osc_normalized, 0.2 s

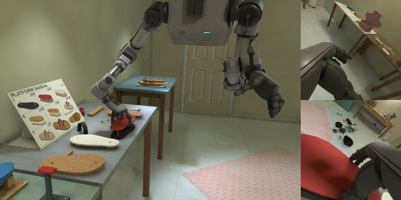R 158 -364 63, -4 5 -100, -25 97 6, 89, tips 15 -5 125, 25 101 126, 5 96 125, -12 43 55, -28 40 51. L 407 310 352, 84 -29 -45, -22 -95 20, 96, tips 15 12 123, 26 -105 124, 5 -106 125, -16 -106 122, -40 -102 103. Base. Camera 1167 337 526, -86 -44 -26, -46 89 3

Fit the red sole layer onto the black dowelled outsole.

[0.007, -0.002, -0.014, 0.001, 0.000, 0.007, -0.53, 0.000, 0.000, 0.000, 0.000, 0.000, 0.000, 0.000, 0.000, 0.000, 0.000, 0.000, 0.000, 0.000, 0.000, 0.000, 0.000, 0.000, 0.000, 0.000, 0.000, 0.000, -1.00, 0.000, 0.000, 0.000, 0.000, 0.000, 0.000, 0.000, 0.000, 0.000, 0.000, 0.000, 0.000, 0.000, 0.000, 0.000, 0.000, 0.000, 0.000]
